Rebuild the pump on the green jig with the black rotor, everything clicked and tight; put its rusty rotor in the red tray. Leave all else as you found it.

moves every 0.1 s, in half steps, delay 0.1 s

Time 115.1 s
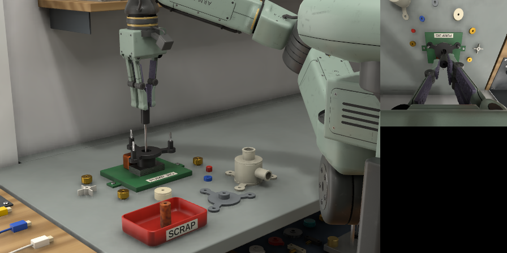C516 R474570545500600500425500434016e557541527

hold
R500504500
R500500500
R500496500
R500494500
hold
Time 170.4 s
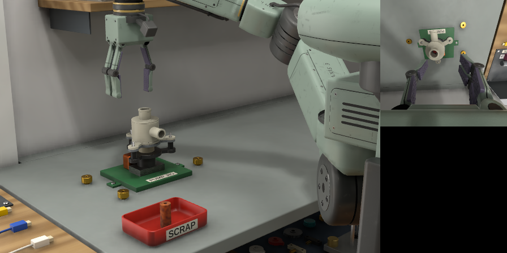C516 R463564542498600502419499442065e546535523

R446546481505514504500
R453572484503514505500e484518508
R452592483503512505500
R455604483502512503500
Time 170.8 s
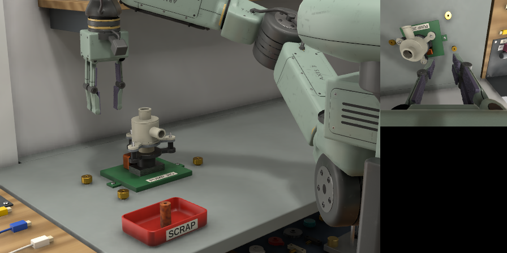C516 R453573538496600505413499450035e541538523

R457604484502510503500e478564525
R467592488500508504500e482564525
R477574493500506504500
R489548497
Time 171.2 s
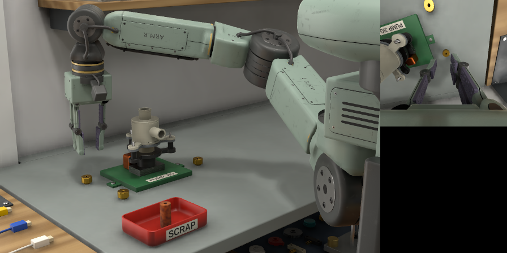C516 R444593535495600507410498456031e537548527

R496534498
R500522500
R500514500
R500508500
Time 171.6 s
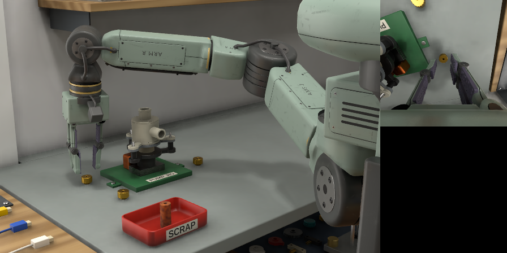C516 R443601535494600507409497458031e537552528

R500506500
hold
hold
hold
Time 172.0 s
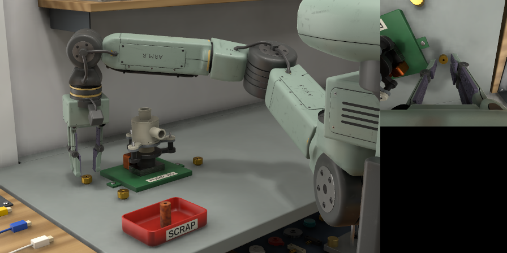C516 R443602535493600507410497458031e537553529

R500510500
R500522500
R500526500
R501520502
R501512502
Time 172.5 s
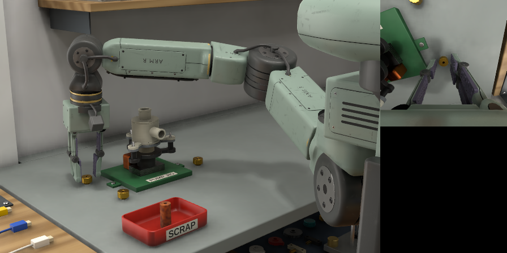C516 R443606535493600507410497457031e537554529

R500508500
R500506500
R500504500
hold
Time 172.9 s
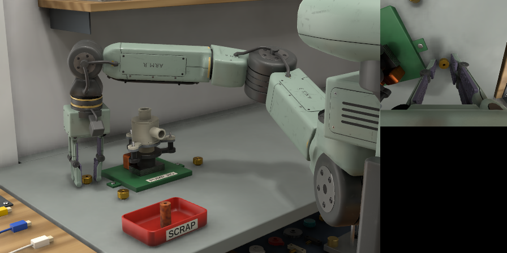C516 R443608535493600507410497457031e537555530

R500502500500500500481
hold
R500500500
hold
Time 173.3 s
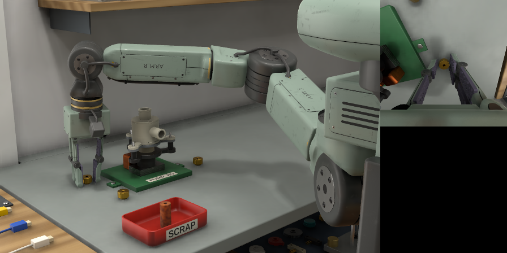C516 R443608535493600507410497457024e537555530

hold
hold
hold
hold
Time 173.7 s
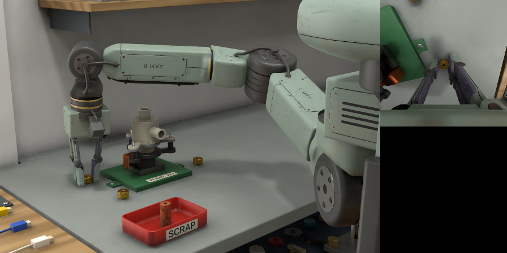C516 R443608535493600507410497457020e537555530

R500478500
R503454501
R515428512
R530416526
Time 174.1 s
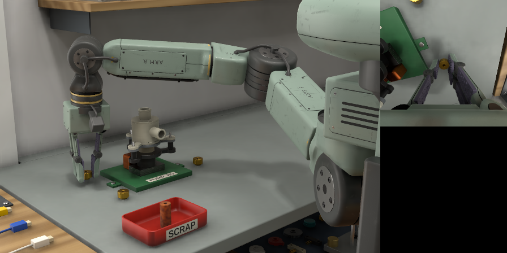C516 R443602535493600507410497457020e538552529

R545412543
R555416551
R561424557
R562434558
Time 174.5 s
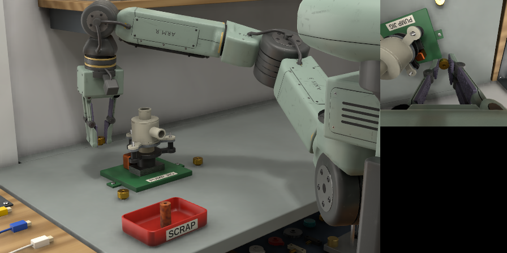C516 R452587543493600507410497458020e543547528

R558456556
R552482550
R533516531
R514536515
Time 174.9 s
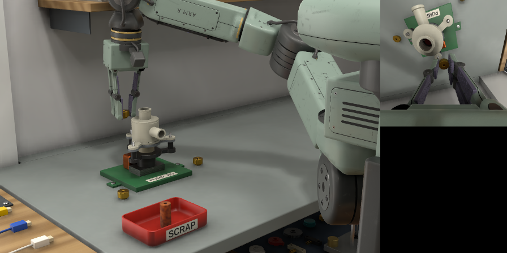C516 R463577554493600507410497457020e551544528

R502540503502500499500
R500532500
R500520500
R500512500
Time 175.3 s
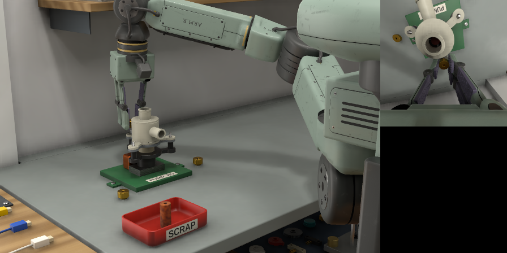C516 R465585556494600508410497457020e554547530

R500508500
hold
R500502500
hold
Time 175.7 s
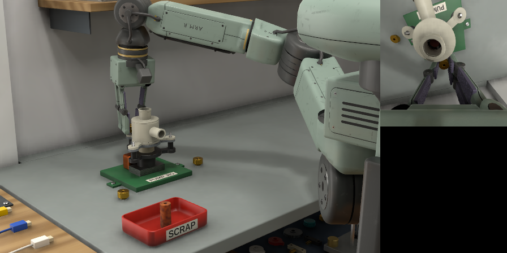C516 R465586556494600507409497458020e554547530

hold
R500500500500500500510
R500498500500500500504
R497498514507500503500
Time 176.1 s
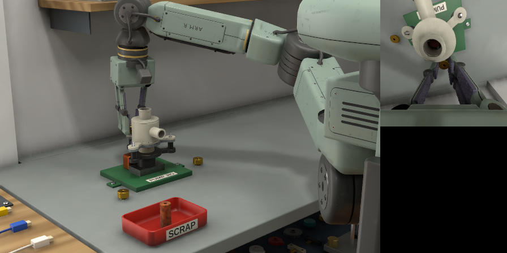C516 R465586556494600507409497458025e554548530

R490496537516500507500
R485494540520500509500
R481496523
R494502487496500498500
